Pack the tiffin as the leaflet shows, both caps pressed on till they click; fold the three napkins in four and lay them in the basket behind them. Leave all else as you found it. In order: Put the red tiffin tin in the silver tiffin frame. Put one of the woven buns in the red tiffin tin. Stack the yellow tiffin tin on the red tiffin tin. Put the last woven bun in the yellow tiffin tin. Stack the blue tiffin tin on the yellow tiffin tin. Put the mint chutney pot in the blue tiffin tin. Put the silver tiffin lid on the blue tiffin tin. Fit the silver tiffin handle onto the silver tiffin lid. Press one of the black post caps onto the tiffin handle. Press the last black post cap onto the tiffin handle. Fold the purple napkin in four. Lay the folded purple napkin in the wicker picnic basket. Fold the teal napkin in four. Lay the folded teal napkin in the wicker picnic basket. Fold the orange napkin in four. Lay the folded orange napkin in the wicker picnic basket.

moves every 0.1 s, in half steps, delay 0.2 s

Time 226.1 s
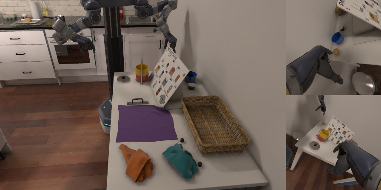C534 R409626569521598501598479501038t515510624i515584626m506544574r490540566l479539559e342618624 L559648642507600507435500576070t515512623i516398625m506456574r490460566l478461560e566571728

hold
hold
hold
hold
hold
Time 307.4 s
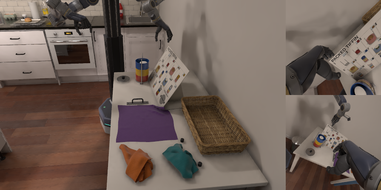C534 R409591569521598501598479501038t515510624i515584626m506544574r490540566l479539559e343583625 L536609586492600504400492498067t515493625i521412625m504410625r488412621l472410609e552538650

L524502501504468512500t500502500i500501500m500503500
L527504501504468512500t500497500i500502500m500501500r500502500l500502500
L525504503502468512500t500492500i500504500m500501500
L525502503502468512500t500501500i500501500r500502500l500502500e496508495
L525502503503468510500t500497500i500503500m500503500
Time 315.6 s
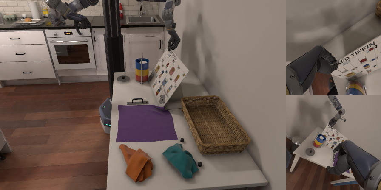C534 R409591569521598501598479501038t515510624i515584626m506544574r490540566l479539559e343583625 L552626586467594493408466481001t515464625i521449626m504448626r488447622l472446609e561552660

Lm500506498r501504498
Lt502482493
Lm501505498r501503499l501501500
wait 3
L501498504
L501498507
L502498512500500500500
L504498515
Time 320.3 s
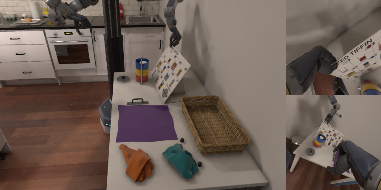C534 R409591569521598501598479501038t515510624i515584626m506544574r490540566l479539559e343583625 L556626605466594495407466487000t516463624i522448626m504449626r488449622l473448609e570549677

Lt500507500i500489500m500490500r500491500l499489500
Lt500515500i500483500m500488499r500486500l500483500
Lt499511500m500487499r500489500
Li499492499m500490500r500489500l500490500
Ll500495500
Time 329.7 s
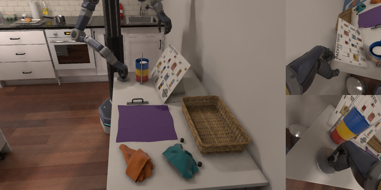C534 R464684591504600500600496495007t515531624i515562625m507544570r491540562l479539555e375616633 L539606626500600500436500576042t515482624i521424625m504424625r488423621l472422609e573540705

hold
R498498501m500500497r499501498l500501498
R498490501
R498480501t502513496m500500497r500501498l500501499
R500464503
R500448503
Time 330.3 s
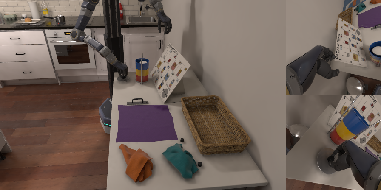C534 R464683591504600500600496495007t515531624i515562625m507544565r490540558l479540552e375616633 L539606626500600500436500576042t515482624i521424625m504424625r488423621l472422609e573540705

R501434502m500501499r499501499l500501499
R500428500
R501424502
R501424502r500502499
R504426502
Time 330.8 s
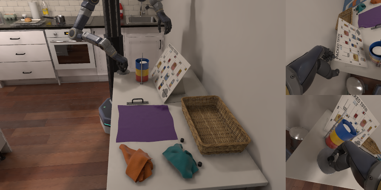C534 R464667591504600500600496495007t516531624i515562625m507545563r490541556l478541551e372614632 L539606626500600500436500576042t515482624i521424625m504424625r488423621l472422609e573540705

R508426501499498498500
R513426500e501482460
R517426502500500500500e506478454
R521428501
R527432501
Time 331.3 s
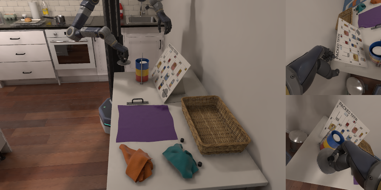C534 R467646591504600499600496495007t516531624i515562625m507545563r490543556l478541551e371611625 L539606626500600500436500576042t515482624i521424625m504424625r488423621l472422609e573540705

R536438499
R546444499
R558460499
R567476500
R571490499
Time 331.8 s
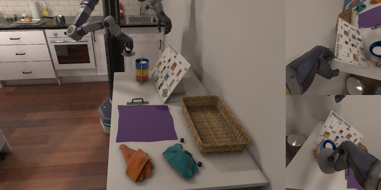C534 R477630590504600500600496495007t516531624i515562625m507545563r490543556l478541551e377605611 L539606626500600500436500576042t515482624i521424625m504424625r488423621l472422609e573540705

R571498499e558480461
R563500498
R553500498
R537500501
R521500501
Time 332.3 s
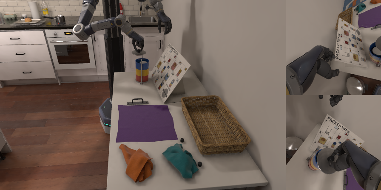C534 R496628589503600500600497495007t516531624i515562625m507545563r490543556l478541551e393599599 L540606625500600500436500576042t515482624i521424625m504424625r488423621l472422609e573540706

hold
hold
hold
hold
hold
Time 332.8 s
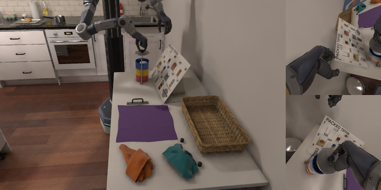C534 R501628589504600500600496495007t516531624i515562625m507545563r490543556l478541551e398598597 L539606626500600500436500576042t515482624i521424625m504424625r488423621l472422609e573540706

hold
R498502501
R498506501
R497510503
R497514503
R498520501
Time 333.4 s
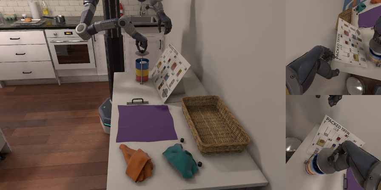C534 R501629589504600500600496495007t516531624i515562625m507545563r490543556l478541551e398599598 L539606626500600500436500576042t515482624i521424625m504424625r488423621l472422609e573540706

R498522501
R497524503
R496524501
R497520500
R498516501500500500500
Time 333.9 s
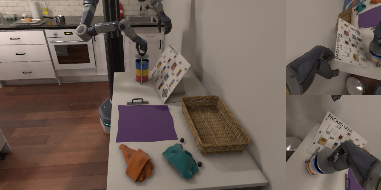C534 R501636589504600500600496495007t516531624i515562625m507545563r490543556l478541551e398601600 L539606626500600500436500576042t515482624i521424625m504424625r488423621l472422609e573540706

R497512503
R497508503
hold
hold
R498498501
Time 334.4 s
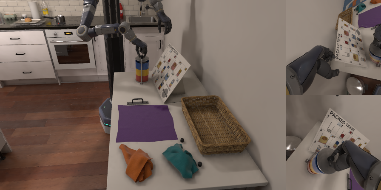C534 R501640589504600500600496495007t516531624i515562625m507545563r490543556l478541551e397603602 L539606626500600500436500576042t515482624i521424625m504424625r488423621l472422609e573540706

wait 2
R498500501
R498502501
R497504503
R497504503
R497504503
R498504501
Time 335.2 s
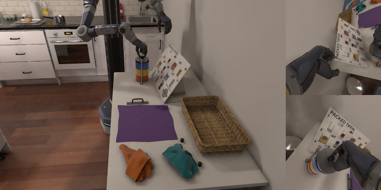C534 R501640589504600500600496495007t516531624i515562625m507545563r490543556l478541551e397603602 L539606626500600500436500576042t515482624i521424625m504424625r488423621l472422609e573540706

R498504501
R497504503
R496504501e501494494
R497504500
R497504500
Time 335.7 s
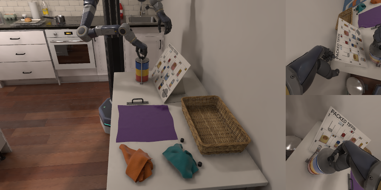C534 R501642589504600500600496495007t516531624i515562625m507545563r490543556l478541551e397604603 L539606626500600500436500576042t515482624i521424625m504424625r488423621l472422609e573540706

R497504503
R497504503
R498504501
R498504501
R498504501
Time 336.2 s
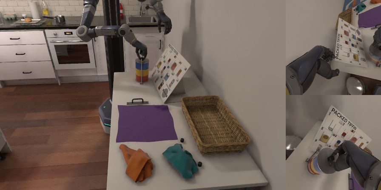C534 R501644589504600500600496495007t516531624i515562625m507545563r490543556l478541551e397604602 L539606626500600500436500576042t515482624i521424625m504424625r488423621l472422609e573540706

R498498501
hold
R498498501
Rt500513496i502486495
hold
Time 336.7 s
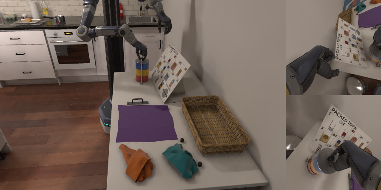C534 R501644589504600500600496495007t516531624i515562625m507545563r490543556l478541551e397604602 L539606626500600500436500576042t515482624i521424625m504424625r488423621l472422609e573540706

hold
Rt500507498i501492498
Rt500501500i500499500
Rt501499500i500502500
Rt501498500i500503500
Rt501497500i500504500
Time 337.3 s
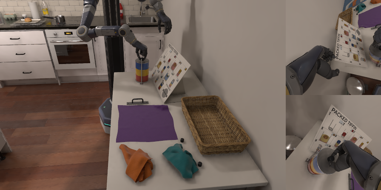C534 R501644589504600500600496495009t515530624i515563625m507545563r490543556l478541551e397604602 L539606626500600500436500576042t515482624i521424625m504424625r488423621l472422609e573540706

Rt500493500i500507500m500500502r500499502l500499501
Rt500493500i500507500m500499506r500498504l500499503
R497500503m500498507l500499503
Rm499499507r500499506l501499506
Rt500499500m499500505l500500504
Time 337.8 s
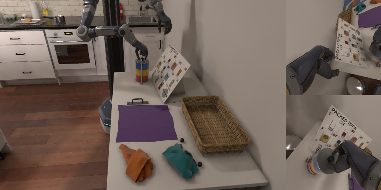C534 R501644589504600500600496495020t515523624i515571625m507544567r490541558l478540553e397604602 L539606626500600500436500576042t515482624i521424625m504424625r488423621l472422609e573540706

Rm500501504r500500504l500500503
Rr500500502l500500502
Rr500500502
hold
Rr500500502
R498496501l501499501
R498488501
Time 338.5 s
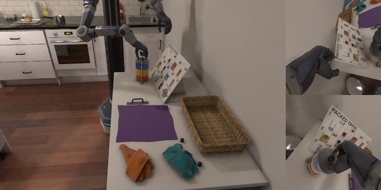C534 R501644589504600500600496495022t515521624i515573625m507544574r490541565l478540559e397604603 L539606626500600500436500576042t515482624i521424625m504424625r488423621l472422609e573540706

R498478501t500499500i500501500
R496464501
R496452501
R493442501
R487438503500500503500t500499500i500501500
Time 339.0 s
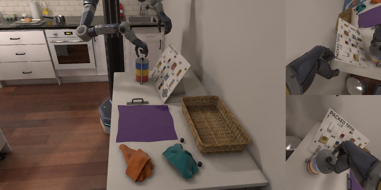C534 R500638589504600500600496495023t515521624i515574625m507544574r490541566l479539560e397603601 L539606626500600500436500576042t515482624i521424625m504424625r488423621l472422609e573540706

R481436502
R477438503t500498500i500501500e491474479
R476440502e488474482
R476444502i500501500e490476485
R477448500e491478486
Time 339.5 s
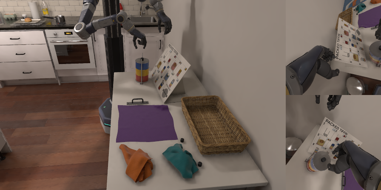C534 R497621589503600499600497495025t515519624i515575625m507544574r490541566l479539560e396597596 L539606626500600500436500576042t515482624i521424625m504424625r488423621l472422609e573540706

R481460502e494484489
R488472502e498488491
R493484501
hold
R497498503
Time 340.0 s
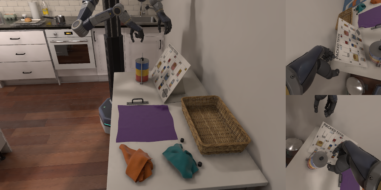C534 R492611589503600499600497495026t515519624i515575625m507544574r490541566l479539560e394592593 L539606626500600500436500576042t515482624i521424625m504424625r488423621l472422609e573540706

hold
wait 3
B499496504
B497488511
B496478521
B494469529
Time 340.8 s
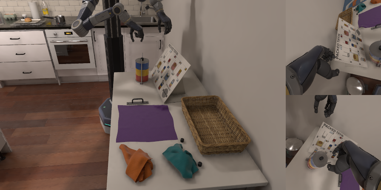C534 R492610589502600500600498495026t515519624i515575625m507544574r490541566l479539560e394591593 L539606626500600500435500576042t515482624i521424625m504424625r488423621l472422609e572540706

B492461537
B491454544
B491447550
B490442555
B489438559
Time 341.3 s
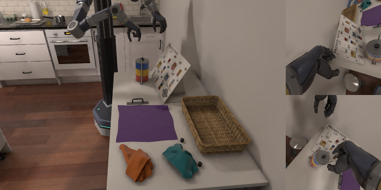C534 R487610591503600500600497507026t515519624i515575625m507544574r490541566l479539560e388591583 L529606633500600500427500568042t515482624i521424625m504424625r488423621l472422609e553540716

B489435562
B489433564
B489433564
B489434562
B489437560
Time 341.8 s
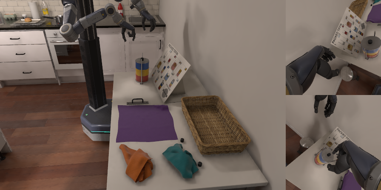C534 R477610592503600500595497530026t515519624i515575625m507544574r490541566l479539560e383591562 L509606643500600500413500550042t515482624i521424625m504424625r488423621l472422609e512540729

B490440557
B491445552
B491451547
B492459540
B494467532
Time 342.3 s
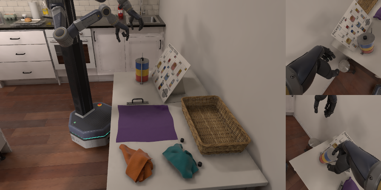C534 R466610591503600501586497550026t515519624i515575625m507544574r490541566l479539560e383591541 L486606647500600500404500529042t515482624i521424625m504424625r488423621l472422609e471540732

B495475524
R502500506500500500500 B496484515
B498493507
B501496503
B504492504
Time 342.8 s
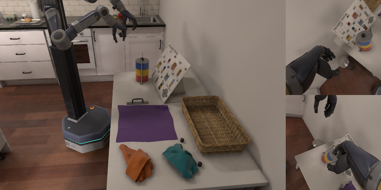C534 R462610589502600502580497560026t515519624i515575625m507544574r490541566l479539560e384591530 L475606647500600500402500518042t515482624i521424625m504424625r488423621l472422609e450540731

B507485508
B510477512
B513470516
B516465519
B519460522
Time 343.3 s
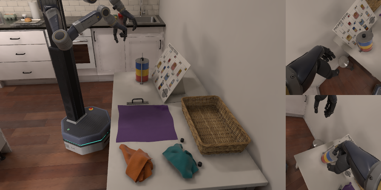C534 R463610587502600501579498562026t515519624i515575625m507544574r490541566l479539560e386591524 L475606645500600499401500515042t515482624i521424625m504424625r488423621l472422609e448540726

B521454525
B523450528
B526446530
B527443531
B528440533
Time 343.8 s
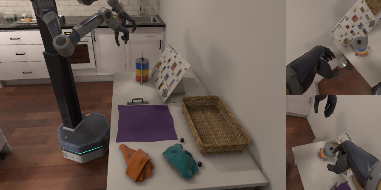C534 R468610570502600502573497568026t515519624i515575625m507544574r490541566l479539560e397591502 L475606629500600500400500507042t515482624i521424625m504424625r488423621l472422609e440540708

B529438534
B531436535
B531436536
B530436536
B530437535
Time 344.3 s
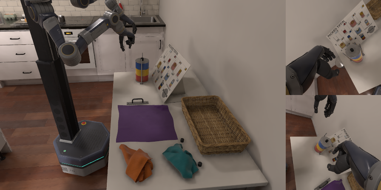C534 R477610548502600502564497577026t515519624i515575625m507544574r490541566l479539560e416591471 L477606607500600500400500494042t515482624i521424625m504424625r488423621l472422609e433540682

B529438534
B528440533
B527443531
B525447529
B522451527
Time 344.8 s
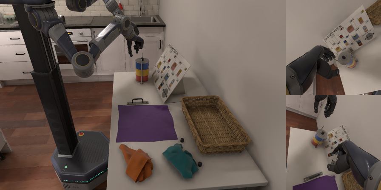C534 R491610527502600502553497585026t515519624i515575625m507544574r490541566l479539560e439591443 L482606586500600500402500481042t515482624i521424625m504424625r488423621l472422609e428540654

B520456525
B518461522
B516467518
B513472515
B509479511
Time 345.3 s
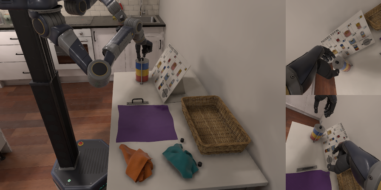C534 R502610512501600503544497590026t515519624i515575625m507544574r490541566l479539560e459591424 L487606570500600500404500471042t515482624i521424625m504424625r488423621l472422609e427540633

B506486508
B503493504
hold
hold
hold
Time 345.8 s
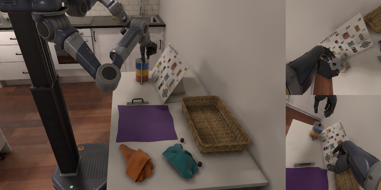C534 R507610506501600503541497591026t515519624i515575625m507544574r490541566l479539560e468591417 L490606563500600500405500467042t515482624i521424625m504424625r488423621l472422609e427540624

hold
hold
hold
hold
hold
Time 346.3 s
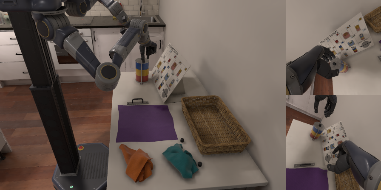C534 R507610507501600502541497591026t515519624i515575625m507544574r490541566l479539560e468591417 L490606564500600500405500467042t515482624i521424625m504424625r488423621l472422609e427540624

hold
hold
E491502
E467509
E438517
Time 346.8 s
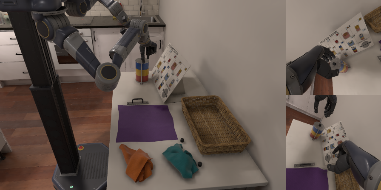C534 R507610507501600502541497591026t515519624i515575625m507544574r490541566l479539560e468591417 L490606564500600500405500468042t515482624i521424625m504424625r488423621l472422609e427540624

E416524
E414524
E435518
hold
hold
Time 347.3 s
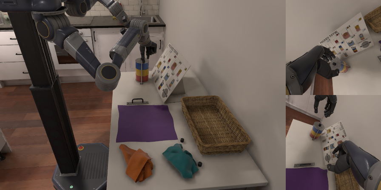C534 R507610507501600502541497591026t515519624i515575625m507544574r490541566l479539560e468591417 L490606564500600500405500467042t515482624i521424625m504424625r488423621l472422609e427540624

hold
hold
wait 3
Lt500502501i500498501
Lt500509502i500490502m500494501r500507498l500502500
Lt500519501i501480501m501484501r501526485l503518496
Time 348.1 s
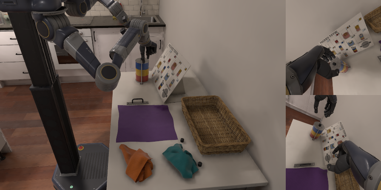C534 R507610507501600502541497591026t515519624i515575625m507544574r490541566l479539560e468591417 L490606564500600500405500468042t515482624i521424625m504424625r488423621l472422609e427540624

Lt501525499i502478499m502475501r502535464l507537479
Lt501522497i502481497m502476499r502526455l506535461
Lr501511465l503518460
Ll500503473
Lr500500495
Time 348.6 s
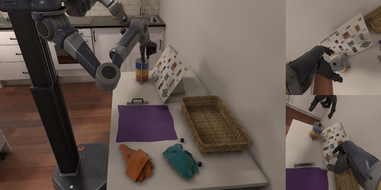C534 R507610507501600502541497591026t515519624i515575625m507544574r490541566l479539560e468591417 L490606564500600500405500467096t515509624i523397625m506397626r490460579l479461579e427540624

Lr500500498l501500496
Lr500500498l501500498
Lr500500498
Lr500500498l500500499
R498498496 L498500496500502500500t500499500
R497500490 L499500492500504500500
R498500480 L499502486500508500500t500498501i500502501m500502500r500499499
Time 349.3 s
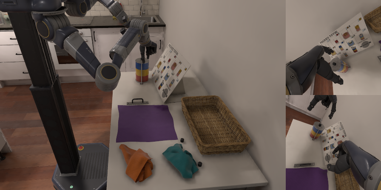C534 R507610507501600502541497591026t515519624i515575625m507544574r490541566l479539560e468591417 L490606564500600500405500468096t515513623i523395624m506394625r490461568l479461560e427540624

R497500468502502498500 L498502476500514500500
R497500458 L499504468500520498500t500495502i500503501m500501500
R498502450502502498500 L499506462500524498500t500491502i500505501m500502500r500500498l500500499
R499502444502502500500 L499508460500526498500t500496501i500502500m500503500r500500499l500500499
R497502444504504500500 L501508460500528500500t500497500i500503500m500505500l501500500e519502494
